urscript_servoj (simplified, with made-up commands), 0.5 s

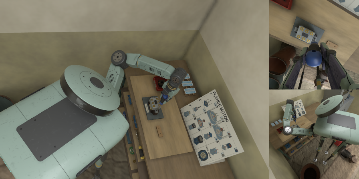R joints -39 111 62 108 61 108 -73, 602 -136 244, 1 0 -100, -9 -100 0, 31. Torso joints 600. Base. Camera -134 -335 1341, 48 27 -83, 71 -67 19
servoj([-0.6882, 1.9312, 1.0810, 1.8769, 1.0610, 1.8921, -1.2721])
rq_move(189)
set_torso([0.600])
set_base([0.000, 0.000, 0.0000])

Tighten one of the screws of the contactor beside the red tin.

servoj([-0.6628, 1.8952, 1.0639, 1.8695, 1.0806, 1.9214, -0.7058])
rq_move(209)
set_base([0.000, 0.000, -0.0003])
